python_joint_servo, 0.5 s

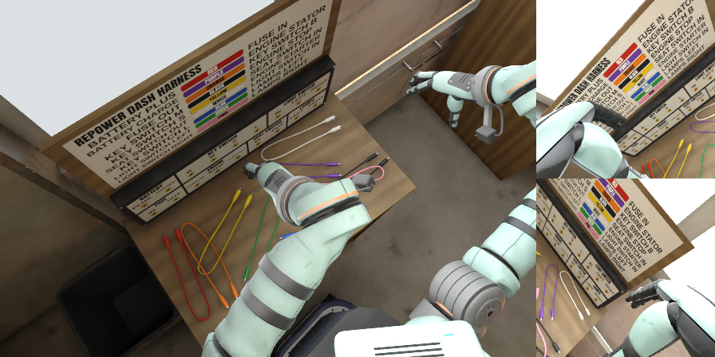R joints 149 117 -84 108 147 -125 68, 385 -424 369, 0 0 -100, 100 0 0, 81, tips 13 -10 103, 18 89 104, 3 90 105. L joints 152 29 -77 68 141 -122 114, 462 -90 421, 0 0 -100, -100 0 0, 81, tips 13 10 103, 18 -89 104, 3 -90 105. Torso joints 154. Base. Camera 336 50 1075, 22 -21 -95, -70 -71 0
right.servo_j([2.598, 2.045, -1.469, 1.888, 2.567, -2.174, 1.181])
right.gripper.move(0.081)
right.move_thumb(0.013, -0.010, 0.103)
right.move_index(0.018, 0.089, 0.104)
right.move_middle(0.003, 0.090, 0.105)
left.servo_j([2.656, 0.512, -1.348, 1.185, 2.462, -2.123, 1.990])
left.gripper.move(0.081)
left.move_thumb(0.013, 0.010, 0.103)
left.move_index(0.018, -0.089, 0.104)
left.move_middle(0.003, -0.090, 0.105)
torso.move(0.154)
base.move(0.000, 0.000, 0.000)

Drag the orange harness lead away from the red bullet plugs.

right.servo_j([2.603, 2.041, -1.456, 1.901, 2.582, -2.192, 1.209])
left.servo_j([2.660, 0.535, -1.347, 1.216, 2.469, -2.121, 2.002])
base.move(0.070, -0.070, -0.130)
